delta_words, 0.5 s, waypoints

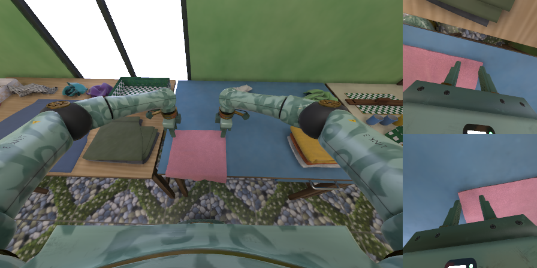R 108 553 412, -1 100 -3, -3 -3 -100, 42. L -139 549 411, -1 100 -1, 3 1 100, 42. Base. Head 0 54. Camera 1370, 0 81 58, 100 0 0

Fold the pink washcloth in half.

R right 4 down 20 near 5 tipaway 1 L right 1 down 22 away 3 tipaway 0 B500500500
